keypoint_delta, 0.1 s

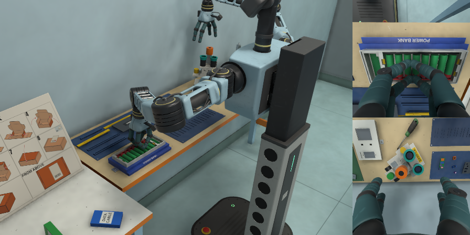R 168 583 1815, 0 100 0, -66 0 -75, 112, tips 19 -66 131, 19 66 131, -19 66 131, -19 -66 131. L -117 848 1217, 0 100 0, -66 0 -75, 0, tips 18 4 131, 19 -7 132, -19 -3 130, -19 8 131. Base. Camera 901, 2 51 86, 100 -3 0

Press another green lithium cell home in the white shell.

R500500500 L492509492500499500500499500t500491496i500516492m500511495r500487494 B500500500
